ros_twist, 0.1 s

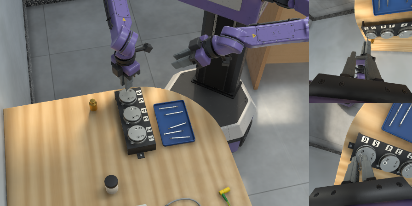R 583 -133 105, 0 0 -100, 33 95 0, 13. L 502 19 224, 20 -74 -64, 97 26 0, 25. Camera 1433 406 1323, -54 -27 -80, -47 88 2

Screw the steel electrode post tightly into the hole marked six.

right_twist: {linear: {x: -0.004, y: 0.003, z: -0.002}, angular: {x: 0.00, y: 0.04, z: 0.00}}
right_gripper: {position: 0.000}
left_twist: {linear: {x: 0.000, y: 0.000, z: 0.000}, angular: {x: 0.00, y: 0.00, z: 0.00}}
left_gripper: {position: 0.025}
